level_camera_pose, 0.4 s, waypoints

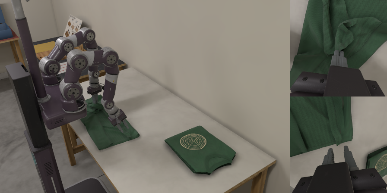R -192 1043 1431, 31 94 15, 82 -35 46, 30. L -430 1061 1803, -9 99 -8, 64 12 76, 2. Base. Camera 1137, -3 50 87, 100 6 0
R452761608531594515582465546030 L393765701491599492564512576002 B500500500

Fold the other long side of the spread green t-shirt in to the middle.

L389765697506600505557493582000
